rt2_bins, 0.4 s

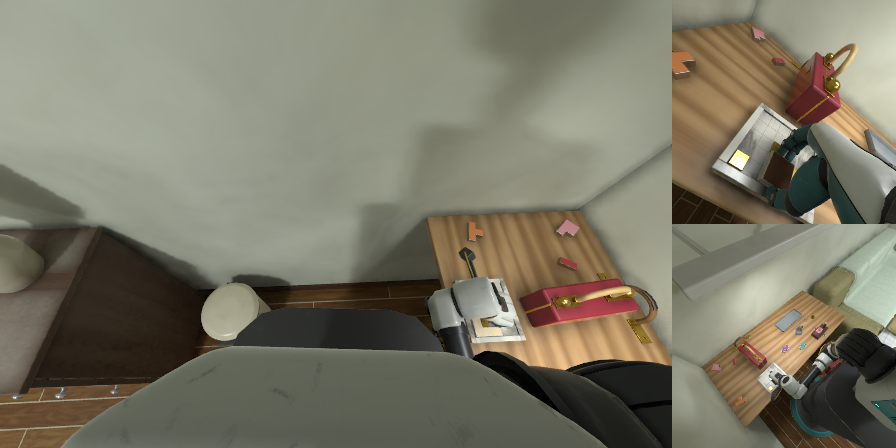R 219 -374 835, 2 2 -100, 6 -100 -2, 42, tips 16 18 124, 24 75 125, 6 75 126, -10 42 59, -22 41 54. Base. Camera 56 -2 1544, 50 2 -86, 3 -100 0

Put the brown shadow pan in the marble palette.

0 128 128 128 128 128 128 117 128 123 128 128 132 128 128 133 128 128 128 128 128 128 128 128 128 128
